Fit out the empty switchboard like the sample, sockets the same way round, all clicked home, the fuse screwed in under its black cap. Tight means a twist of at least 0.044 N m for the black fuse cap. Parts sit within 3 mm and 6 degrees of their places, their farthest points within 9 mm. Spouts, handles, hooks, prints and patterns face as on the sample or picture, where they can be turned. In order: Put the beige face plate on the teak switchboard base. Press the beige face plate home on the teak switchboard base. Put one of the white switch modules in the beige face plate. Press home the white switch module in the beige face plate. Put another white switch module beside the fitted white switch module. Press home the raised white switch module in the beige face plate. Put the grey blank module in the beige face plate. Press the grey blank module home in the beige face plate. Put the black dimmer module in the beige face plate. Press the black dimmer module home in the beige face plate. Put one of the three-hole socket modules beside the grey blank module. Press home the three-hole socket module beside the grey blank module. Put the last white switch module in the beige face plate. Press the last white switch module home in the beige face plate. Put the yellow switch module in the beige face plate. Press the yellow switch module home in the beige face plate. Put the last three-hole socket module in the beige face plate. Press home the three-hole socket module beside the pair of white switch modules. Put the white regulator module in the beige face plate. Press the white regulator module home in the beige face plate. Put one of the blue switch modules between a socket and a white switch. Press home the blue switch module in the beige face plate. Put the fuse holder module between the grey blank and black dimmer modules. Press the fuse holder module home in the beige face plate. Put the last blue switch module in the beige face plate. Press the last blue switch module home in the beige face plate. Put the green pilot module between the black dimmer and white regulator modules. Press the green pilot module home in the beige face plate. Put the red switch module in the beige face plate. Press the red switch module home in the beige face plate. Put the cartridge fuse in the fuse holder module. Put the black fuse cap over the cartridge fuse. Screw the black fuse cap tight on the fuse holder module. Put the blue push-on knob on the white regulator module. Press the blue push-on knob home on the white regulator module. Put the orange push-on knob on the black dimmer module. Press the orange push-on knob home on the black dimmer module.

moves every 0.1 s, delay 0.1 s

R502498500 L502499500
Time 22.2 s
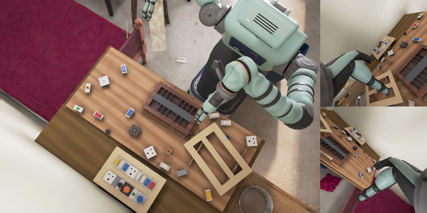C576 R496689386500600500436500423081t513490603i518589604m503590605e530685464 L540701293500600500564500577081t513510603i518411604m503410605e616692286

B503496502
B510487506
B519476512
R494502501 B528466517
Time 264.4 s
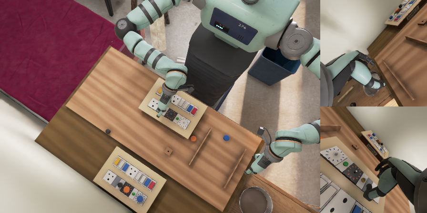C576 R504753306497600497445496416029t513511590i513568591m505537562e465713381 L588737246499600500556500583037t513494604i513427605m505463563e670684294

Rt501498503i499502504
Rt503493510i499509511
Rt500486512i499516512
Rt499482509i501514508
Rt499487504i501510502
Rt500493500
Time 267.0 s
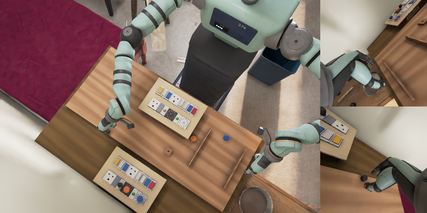C576 R441760285501600500411501454019t513518604i513561605m505537562e472711371 L588737246500600500556500583037t513494604i513427605m505463563e670684294

R494511499499501501500t500499500
R499506501
R501502502
hold
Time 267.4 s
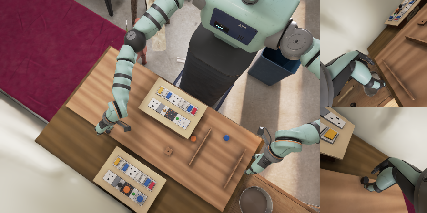C576 R439764284500600500411500455019t513517604i513562605m505537562e475712368 L588737246499600500556501583037t513494604i513427605m505463563e670684294

hold
hold
R500503502
R500507502
R501509502
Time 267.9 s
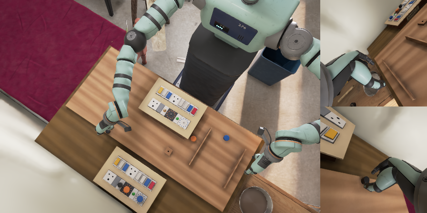C576 R439765284500600500411500455020t513517604i513562605m505537562e475713368 L588737246499600500556500583037t513494604i513427605m505463563e670684294

R501509502500500500500t500503500i500497500
R500506502t500505500i500495500
R500503502i500495500
R500501502t500504500i500495500
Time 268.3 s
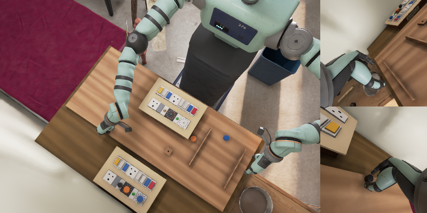C576 R439770284500600500411500455016t513519604i513559605m505537562e477715367 L588737246499600500556500583037t513494604i513427605m505463563e670684294

R501500502t500504500i500495500
R501499502t500504500i500495500
Rt500504500i500495500
Rt500501499i500497499
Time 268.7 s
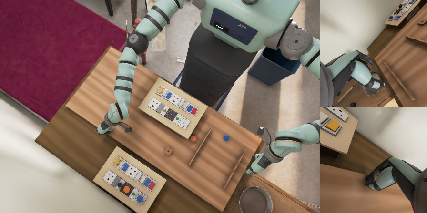C576 R439770284500600500411500455009t513524605i513554606m505537562e477715367 L588737246499600500556500583037t513494604i513427605m505463563e670684294

Rt500505498i501494498m500500499
Rt501510497i502490496m500500497
R500497502t501511497
R500492502i501491497m500500497
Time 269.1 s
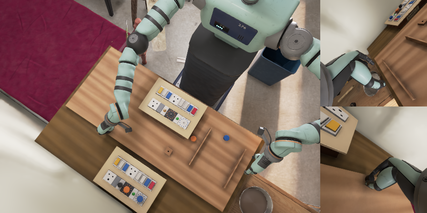C576 R439771284500600500411500455008t513524604i513552605m505537561e477715367 L588737246499600500556500583037t513494604i513427605m505463563e670684294

R501485502m500500497
R504473503e492487504
R509463505500499500500m500500497
R518462509500496500500
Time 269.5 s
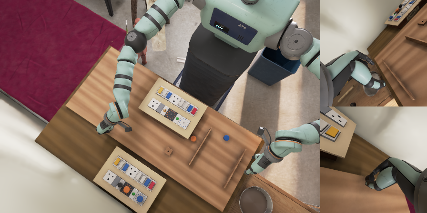C576 R440764284500600500411500455007t513524604i513552605m505537558e475712368 L588737246499600500556500583037t513494604i513427605m505463563e670684294

R527467511500494500500
R537479514501493499500m500500498
R544490517501491499500
R548496518500489499500
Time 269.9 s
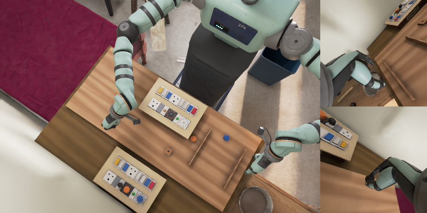C576 R451751288500600500414499448007t513524604i513552605m506537555e468708375 L588737246499600500556500583037t513494604i513427605m505463563e670684294

R550498518500487499500m500501498
R551499519501486500500
R551500518501486499500e497501505
R551500518501486499500
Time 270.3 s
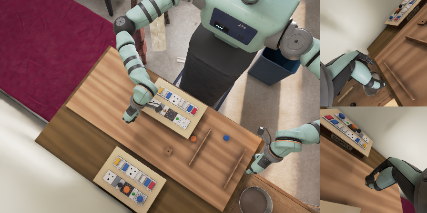C576 R473750295499600499425499433008t513524604i513552605m506538553e464710382 L588737246499600500556500583037t513494604i513427605m505463563e670684294

R551499518501487499500
R547499517501490499500
R541499515500492499500
R532501512500494499500
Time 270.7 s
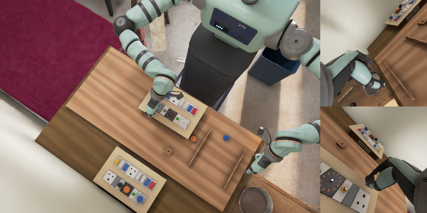C576 R494750302499600500439499421008t513524604i513552605m506538553e464710381 L588737246499600500556500583037t513494604i513427605m505463563e670684294

R523503509501495499500
R513503505
R505502503
hold
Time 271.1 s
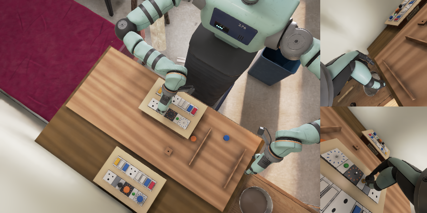C576 R505752306500600500445500417008t513524604i513552605m506538553e466712379 L588737246499600500556500583037t513494604i513427605m505463563e670684294

hold
hold
R500502501499500500500
R501506501
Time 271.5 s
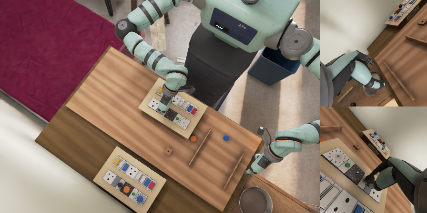C576 R505752306500600500445500417008t513524604i513552605m506538553e466712379 L588737246499600500556500583037t513494604i513427605m505463563e670684294

R501506502
R500505502
R500503502
R500501501
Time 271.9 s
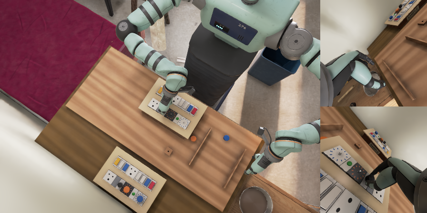C576 R505756306500600500445500417008t513524604i513552605m506538553e466714380 L588737246499600500556500583037t513494604i513427605m505463563e670684294

hold
hold
hold
R500499502
R501500502499500500500
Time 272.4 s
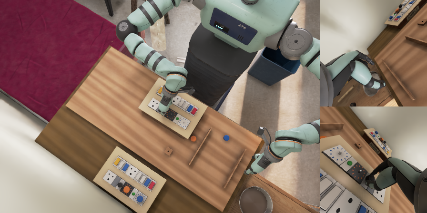C576 R505756306500600500445500417008t513525604i513552605m506538553e466714380 L588737246499600500556500583037t513494604i513427605m505463563e670684294

hold
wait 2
Rt501505498i501495498m500500501
Rt500496500i500504500m500500502
Rt498495500i501504500
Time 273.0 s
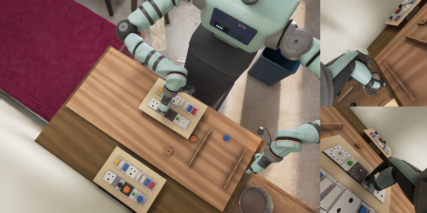C576 R505756306500600499445499417008t513525604i513553605m506538553e466715380 L588737246499600500556500583037t513494604i513427605m505463563e670684294

Rt494497500i505502500m500500502
Rt490501500i510498500m500500502
Rt488505500i511495500
Rt492507500i508494500m500500502
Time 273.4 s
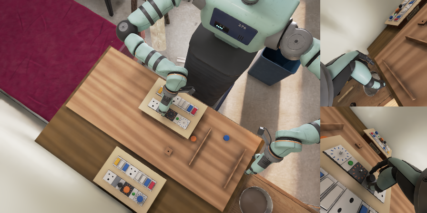C576 R506756306500600499445499417012t505522604i520555605m506538556e466715380 L588737246499600500556500583037t513494604i513427605m505463563e670684294

Rt499508500i501493499
Rt507511499i496490497
Rt510512498i494488496
Rt510507499i495492498
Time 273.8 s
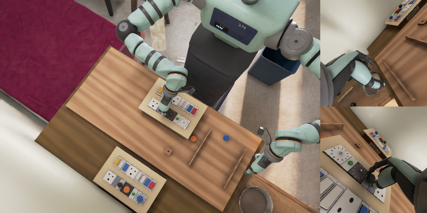C576 R505756306500600499445499417000t502529604i523547604m506538557e466715380 L588737246499600500556501583037t513494604i513427605m505463563e670684294

Rt510507499
Ri495493497m500500501
Rt509509497
Rt510510497i496492496
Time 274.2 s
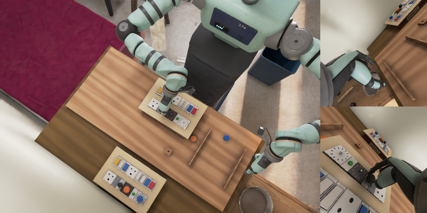C576 R506756306500600499445499417003t505527605i521549605m506538558e466715380 L588737246499600500556500583037t513494604i513427605m505463563e670684294

Rt510510496i496491496
Rt509511496i495490496
Rt508512496
hold
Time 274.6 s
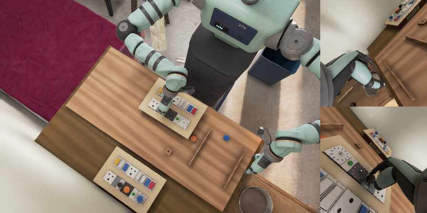C576 R505756306500600499445499417007t511525604i515552605m506538558e466715380 L588737246499600500556500583037t513494604i513427605m505463563e670684294

Rt501499500i499501500
Rt501496500i500504500
Rt500495499i500504499
Rt496497499i503503499
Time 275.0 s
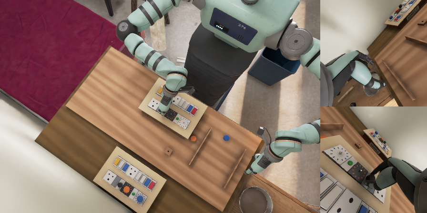C576 R505756306500600499445499417011t514523604i513555605m506538558e466715380 L588737246499600500556501583037t513494604i513427605m505463563e670684294

Rt491500500i508500500
Rt487504500i511496500
Rt488506500i510494500
Rt495508500i504493500
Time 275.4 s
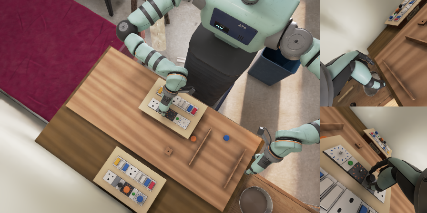C576 R505756306500600499445499417011t503523604i522554605m506538558e466715380 L588737246499600500556500583037t513494604i513427605m505463563e670684294

Rt504510499i498491498
Rt509512499i494488497
Rt511508499
hold
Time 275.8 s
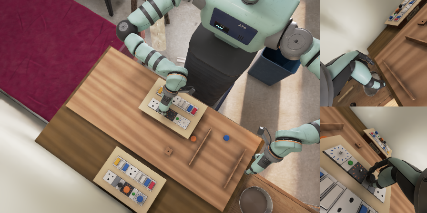C576 R506756306500600499445499417001t502529604i523547605m506538558e466715380 L588737246499600500556501583037t513494604i513427605m505463563e670684294

Ri496493497
Rt509508497i495492496
Rt510509497i495492496
Rt510510496i495492496
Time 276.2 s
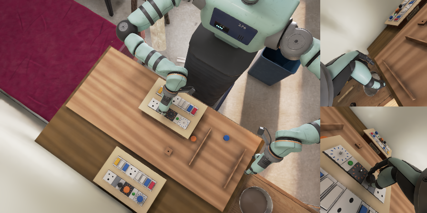C576 R506756306500600499445499417004t505527604i520549605m506538558e466715380 L588737246499600500556500583037t513494604i513427605m505463563e670684294

Rt510511496i496491496
Ri497490496
hold
Rt502500500i498500500
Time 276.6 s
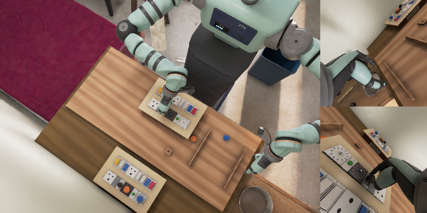C576 R505756306500600499445499417007t512525604i515552605m506538558e466715380 L588737246499600500556500583037t513494604i513427605m505463563e670684294

Rt501497500i498503500
Rt501495500i499504500
Rt499496499i501503499
Rt493499500i506501500
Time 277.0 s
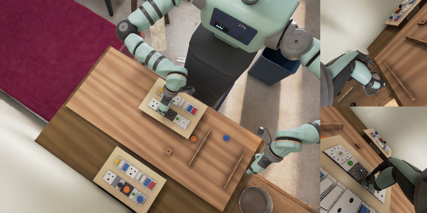C576 R506756306500600499445499417012t514522604i513556605m506538558e466715380 L588737246499600500556501583037t513494604i513427605m505463563e670684294

Rt488503500i510497500
Rt487506500i511494500
Rt492507500i507493500
Rt500509499i500492498
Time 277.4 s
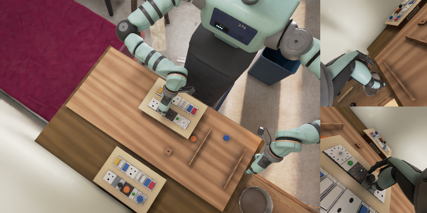C576 R505756306500600499445499417008t501524604i524552605m506538558e466715380 L588737246499600500556500583037t513494604i513427605m505463563e670684294

Rt507511498i495489497
Rt510512498i494489496
Rt511507499i496493498
hold
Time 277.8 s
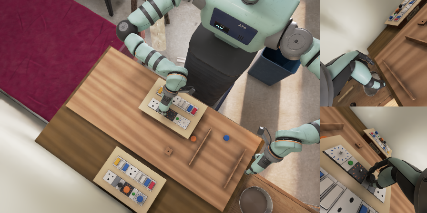C576 R506756306500600499445499417000t502529604i523547604m506538558e466715380 L588737246499600500556501583037t513494604i513427605m505463563e670684294

Ri496493497
Rt510509497i495492496
Ri495492496
Rt510510496i495491496
